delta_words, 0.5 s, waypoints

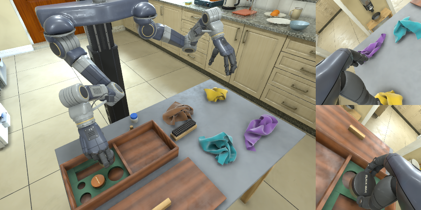R -205 543 362, -1 100 1, 53 1 -85, 51, tips 15 13 124, 24 79 126, 6 78 125, -10 43 56, -22 42 51. L 286 426 772, 0 100 0, -53 0 85, 96, tips 15 12 123, 21 -106 124, 4 -106 125, -13 -107 122, -28 -104 102. Base. Camera 654, -2 65 76, 100 3 0

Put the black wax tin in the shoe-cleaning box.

R right 21 down 27 near 17 tipaway 0 close 15t501518498i499490499m500492498r500500500l500500500 L right 0 tipaway 0 B500500500
